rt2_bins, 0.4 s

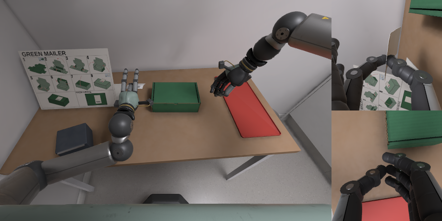R 578 -236 964, 3 43 -90, 100 -2 2, 0, tips 0 -9 145, 23 3 146, 0 6 147, -23 3 146. L 592 142 975, 98 -1 -21, -21 0 -98, 0, tips 0 7 144, 23 -80 145, 0 -5 146, -23 -81 144. Base. Head 0 52. Camera 130 -1 1407, 61 0 -79, 0 -100 0

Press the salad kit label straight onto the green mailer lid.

0 181 142 121 78 129 129 255 128 128 128 128 128 128 128 128 128 128 128 128 140 60 130 128 127 128 255 128 128 128 128 128 128 128 128 128 128 128 128 128 128 128 128 128
